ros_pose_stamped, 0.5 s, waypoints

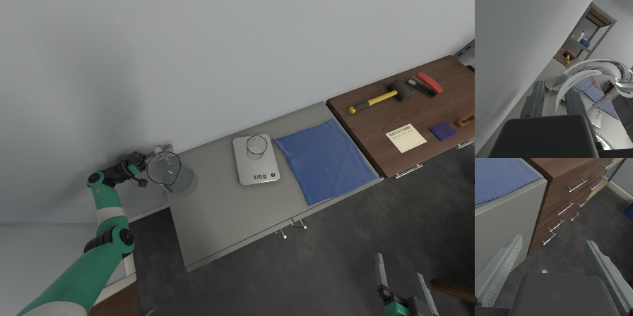R 294 -441 988, 78 -25 -57, -16 -96 21, 80. L 403 342 974, 78 -63 0, -49 -61 62, 24. Base. Head 20 69. Camera 252 19 1525, 34 13 -93, 34 -94 0
right_pose: {position: {x: 0.2938, y: -0.4411, z: 0.9881}, orientation: {x: 0.885, y: -0.026, z: 0.447, w: 0.131}}
right_gripper: {position: 0.0800}
left_pose: {position: {x: 0.4030, y: 0.3417, z: 0.9739}, orientation: {x: 0.707, y: -0.004, z: 0.550, w: 0.443}}
left_gripper: {position: 0.0236}
base: {forward: 0.0000, left: 0.0000, turn_left: 0.000}
head: {pan: 0.352, tilt: 1.199}

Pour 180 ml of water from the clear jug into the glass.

right_pose: {position: {x: 0.2939, y: -0.4410, z: 0.9881}, orientation: {x: 0.885, y: -0.026, z: 0.447, w: 0.131}}
left_pose: {position: {x: 0.4027, y: 0.3427, z: 0.9738}, orientation: {x: 0.707, y: -0.001, z: 0.549, w: 0.446}}
left_gripper: {position: 0.0000}
base: {forward: 0.0000, left: -0.0002, turn_left: 0.000}
